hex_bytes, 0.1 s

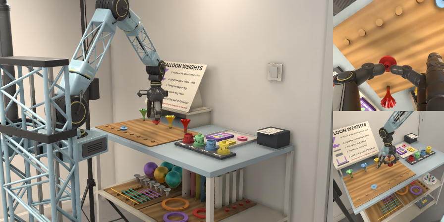R -59 487 2165, 0 100 1, -16 -1 99, 10, tips 0 -19 158, 30 103 173, 0 14 160, -30 95 176. Camera 584, 0 20 98, 100 1 0

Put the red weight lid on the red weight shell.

7657097FA7F08017E0FFF800800800800800800800800800800800800
